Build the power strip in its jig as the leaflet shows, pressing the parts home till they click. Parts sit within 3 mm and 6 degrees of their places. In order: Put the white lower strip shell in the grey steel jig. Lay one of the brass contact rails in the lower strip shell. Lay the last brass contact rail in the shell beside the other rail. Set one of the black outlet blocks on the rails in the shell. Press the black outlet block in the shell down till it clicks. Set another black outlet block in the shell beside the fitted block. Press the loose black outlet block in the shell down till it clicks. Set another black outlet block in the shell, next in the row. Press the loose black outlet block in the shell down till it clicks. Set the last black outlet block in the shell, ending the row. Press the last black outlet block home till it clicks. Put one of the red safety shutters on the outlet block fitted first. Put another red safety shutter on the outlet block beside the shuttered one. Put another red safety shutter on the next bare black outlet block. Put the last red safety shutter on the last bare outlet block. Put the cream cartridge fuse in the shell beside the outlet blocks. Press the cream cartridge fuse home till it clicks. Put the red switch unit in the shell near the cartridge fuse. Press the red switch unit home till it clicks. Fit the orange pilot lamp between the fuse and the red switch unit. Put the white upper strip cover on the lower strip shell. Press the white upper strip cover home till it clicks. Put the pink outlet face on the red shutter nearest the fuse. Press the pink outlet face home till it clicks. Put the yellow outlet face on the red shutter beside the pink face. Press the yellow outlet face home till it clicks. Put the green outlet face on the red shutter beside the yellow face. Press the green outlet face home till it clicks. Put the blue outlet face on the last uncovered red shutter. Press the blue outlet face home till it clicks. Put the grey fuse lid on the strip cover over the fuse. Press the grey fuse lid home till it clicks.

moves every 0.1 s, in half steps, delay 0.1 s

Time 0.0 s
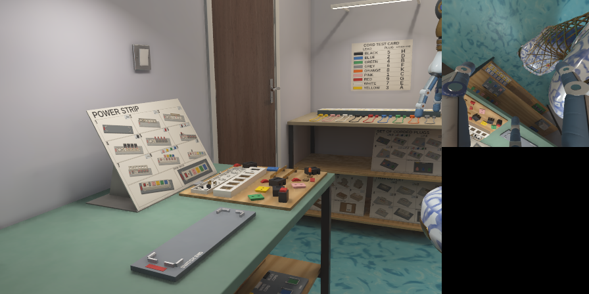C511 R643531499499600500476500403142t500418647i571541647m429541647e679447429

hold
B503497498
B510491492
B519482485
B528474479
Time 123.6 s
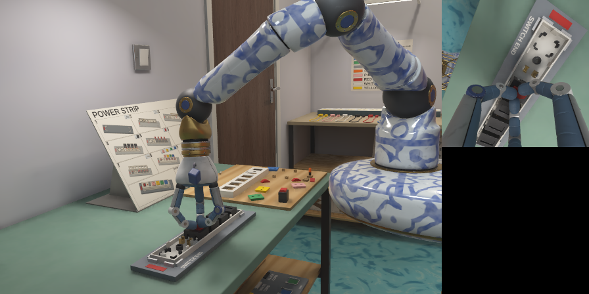C511 R487580439500599483412508547008t500494631i514506632m487506632e555476435

hold
hold
hold
hold
Ri496500498
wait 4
Rt500499500
Rt500494501i499502499m501501499
Rt500489502i501503500m498503500
Rt500489501i502504500m497503500
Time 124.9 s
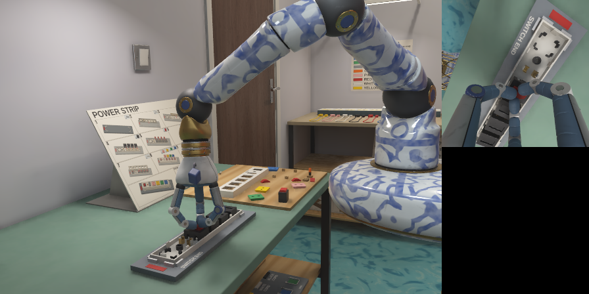C511 R487580439500599483412508547009t500492631i514506632m486506632e555476435

Rt500493501i503503501m497503501
hold
Ri501500500
hold
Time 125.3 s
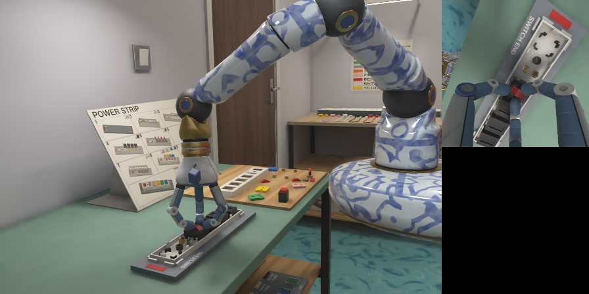C511 R487580439500599483412508548021t500482633i516510633m484509633e555476435

R500496500502500498500
R500488500506500498500
R500478500512500501500e517502479
R500470498518500501500
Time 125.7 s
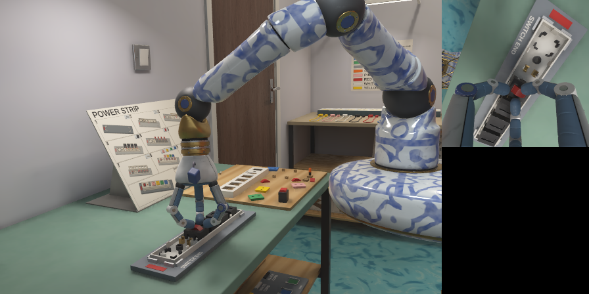C511 R487579439501599485412508548022t500481633i517509632m483510633e556476435

R500470496520500501500
R500476498518502501500
R500484500512502499500
R500492500
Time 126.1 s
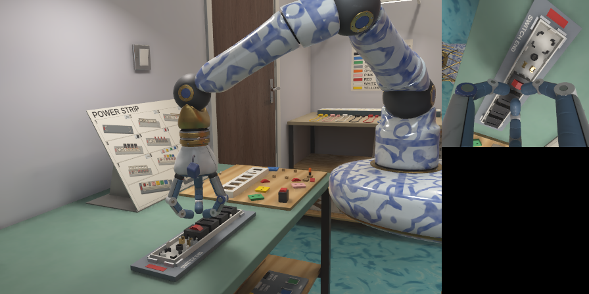C511 R487573439499600498413501549022t500481633i517509632m483510633e560476429

hold
R500498500
hold
R504498506t500498500i501501500m499501500
R513494519
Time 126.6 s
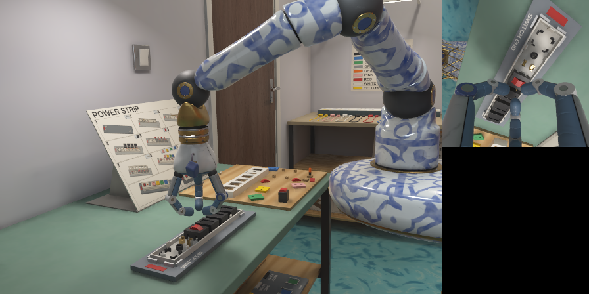C511 R487572439500600500413500549022t500481633i517509632m483510633e561477429

R528492542500506500500
R544494567500522500500
R555496585500540500500e519468509
R561498592500560500500e518474507
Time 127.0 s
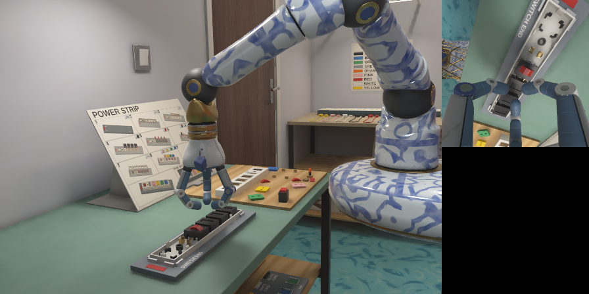C511 R493571447500600500416500555025t500479633i517510633m483510633e563472431

R561498592500570500500e514480507
R559500592502574498500
R560500594502576498500
R559500592502576498500
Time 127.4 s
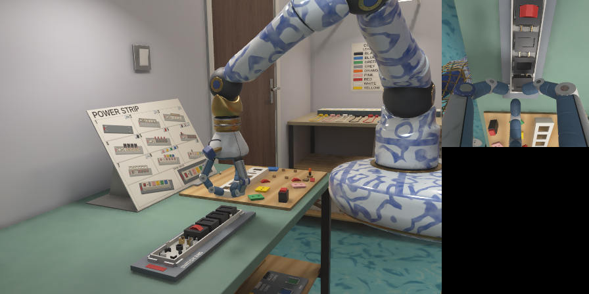C511 R505571467499600499451500587025t500479633i518510633m482510633e566467433

R560500594502576498500e491496513
R559500592500574498500e485502513
R561500592500576500500e481504517
R561500592502576500500
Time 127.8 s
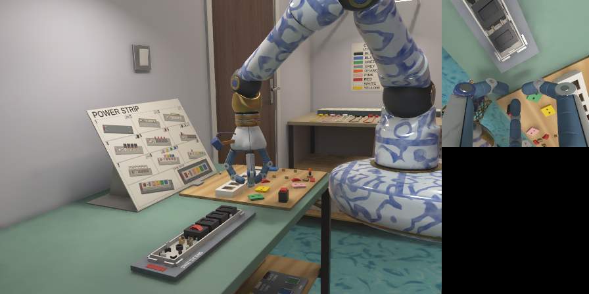C511 R518571486500600499504501600025t500479633i518510633m482510633e564465437

R559500592502576498500
R559500592502574498500
R558502594502574498500e456516539
R559500592500574498500e453520543
